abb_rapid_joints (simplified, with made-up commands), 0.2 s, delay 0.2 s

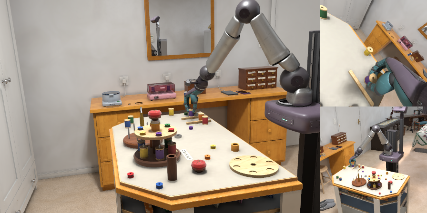R joints 24 34 -24 111 -30 5 56, 405 -372 52, 0 0 -100, 39 -92 0, 22, tips 15 27 124, 23 64 125, 6 65 125, -10 40 62, -21 39 56. Torso joints 663. Base. Camera 854 1082 432, -18 -96 -23, -98 20 -5
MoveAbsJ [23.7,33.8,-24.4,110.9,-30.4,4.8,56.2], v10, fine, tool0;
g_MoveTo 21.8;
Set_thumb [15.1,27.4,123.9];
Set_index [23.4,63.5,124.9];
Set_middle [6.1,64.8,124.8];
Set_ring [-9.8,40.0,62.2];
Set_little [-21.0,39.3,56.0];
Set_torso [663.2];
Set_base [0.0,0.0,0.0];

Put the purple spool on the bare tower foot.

MoveAbsJ [11.4,27.9,-28.3,108.8,-29.0,18.4,63.0], v300, fine, tool0;
g_MoveTo 6.6;
Set_thumb [16.1,40.4,120.9];
Set_index [22.5,57.3,123.0];
Set_middle [6.1,58.4,122.8];
Set_ring [-9.7,40.4,57.8];
Set_little [-20.8,39.5,53.3];
Set_base [-0.1,-0.1,0.0];
